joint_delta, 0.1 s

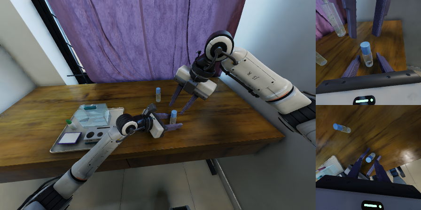R joints 74 38 -54 107 -97 101 104, 477 -128 126, 17 25 -95, -63 -72 -30, 47. L joints 31 12 -46 104 -135 54 -13, 487 -132 22, 37 -80 -47, -91 -42 0, 62. Torso joints 215. Base. Head -6 42. Camera 153 -9 440, 74 -8 -67, -10 -99 0

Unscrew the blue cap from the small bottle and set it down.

R605470384434555505680500 L499501501500501499498462 B500500500
